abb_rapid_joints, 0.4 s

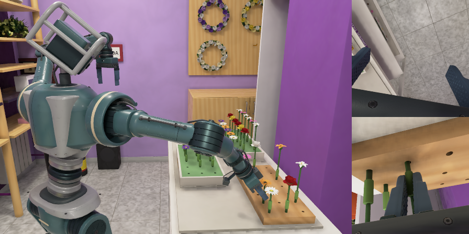R joints 83 88 -114 95 41 -50 90, 409 -625 76, 35 -51 -79, 81 58 -1, 10. L joints 140 39 -104 100 131 -102 60, 374 164 465, 0 0 -100, 0 100 0, 110. Torso joints 492. Base. Camera -521 -837 639, 80 54 -26, 55 -83 0
T_ROB_R: MoveAbsJ [82.9,87.8,-114.0,95.3,40.5,-50.1,90.2], vmax, fine, tool0;
T_ROB_R: g_MoveTo 9.8;
T_ROB_L: MoveAbsJ [140.2,39.0,-104.2,99.8,130.9,-101.8,60.2], vmax, fine, tool0;
T_ROB_L: g_MoveTo 110.0;
Set_torso [491.9];
Set_base [0.0,0.0,0.0];

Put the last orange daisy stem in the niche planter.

T_ROB_R: MoveAbsJ [85.7,91.1,-109.8,98.9,43.9,-55.4,84.1], vmax, fine, tool0;
T_ROB_R: g_MoveTo 0.0;
Set_base [0.2,0.1,0.0];
